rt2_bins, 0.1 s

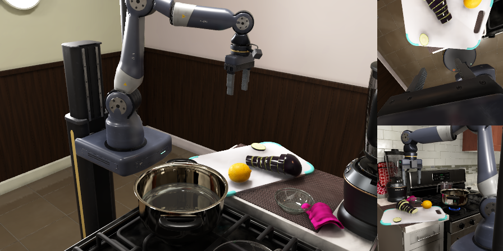R 430 193 238, 0 0 -100, -10 -99 0, 73. Camera 988 -832 579, -55 74 -38, 80 60 2

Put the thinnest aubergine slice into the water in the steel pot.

0 139 136 114 129 128 123 94
